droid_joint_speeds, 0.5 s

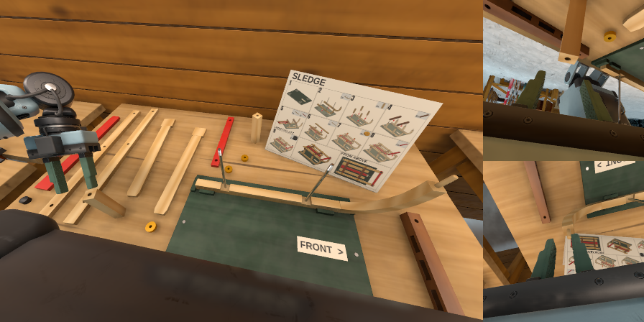R joints 157 71 -105 111 -70 105 42, 421 -385 311, 0 0 -100, 1 100 0, 24. L joints 147 77 -127 103 -54 112 48, 315 427 177, -66 -26 -71, 37 -93 0, 54. Torso joints 378. Base. Head 10 52. Camera 198 13 513, 60 11 -79, 18 -98 0

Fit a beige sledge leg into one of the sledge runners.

[0.00, 0.00, 0.00, 0.00, 0.00, 0.00, 0.00, 0.78, -0.19, -0.03, -0.03, -0.03, -0.09, -0.19, -0.09, 0.51, 0.000, 0.000, 0.000, 0.000, 0.00, 0.00]
